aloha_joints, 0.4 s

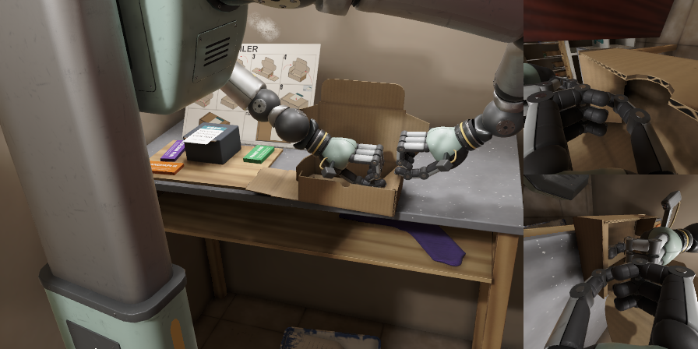R joints 60 60 -94 76 -45 46 5, 472 -275 79, -6 80 -59, -20 57 79, 0, tips 0 2 144, 23 11 109, 0 11 108, -23 11 108. L joints 66 5 -124 81 6 -11 68, 457 -229 46, 20 -80 -57, -1 58 -81, 0, tips 0 -4 143, 23 -11 108, 0 -11 108, -23 -11 108. Torso joints 839. Base. Camera -510 -555 594, 75 49 -45, 51 -86 -9
[1.160, 0.087, -2.171, 1.412, 0.101, -0.189, 1.186, 0.00, 0.000, -0.004, 0.143, 0.023, -0.011, 0.108, 0.000, -0.011, 0.108, -0.023, -0.011, 0.108, 1.041, 1.045, -1.644, 1.319, -0.791, 0.797, 0.086, 0.00, 0.000, 0.002, 0.144, 0.023, 0.011, 0.109, 0.000, 0.011, 0.108, -0.023, 0.011, 0.108, 0.839, 0.000, 0.000, 0.000]

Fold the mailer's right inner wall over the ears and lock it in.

[1.142, 0.039, -2.163, 1.344, 0.054, -0.188, 1.202, 0.00, 0.000, 0.003, 0.146, 0.023, -0.011, 0.108, 0.000, -0.012, 0.109, -0.023, -0.011, 0.109, 1.013, 1.011, -1.666, 1.235, -0.777, 0.843, 0.050, 0.17, 0.000, -0.027, 0.152, 0.023, 0.011, 0.109, 0.000, 0.011, 0.108, -0.023, 0.011, 0.109, 0.838, 0.000, 0.000, 0.000]
